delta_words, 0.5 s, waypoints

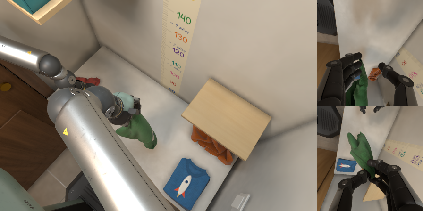R -86 632 218, 19 95 25, 19 -29 94, 0, tips 0 -4 142, 23 2 144, 0 12 148, -23 1 144. L -253 891 350, 38 92 -3, 44 -16 88, 40, tips 0 29 145, 23 -28 147, 0 -28 146, -23 -28 147. Base. Camera 1176, 1 94 35, 100 -1 0

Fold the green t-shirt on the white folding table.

R right 0 tipaway 0t500506497i500501500m500489496r500501499 L right 0 tipaway 0t500500500i500500500m500500500r500500500 B500500500
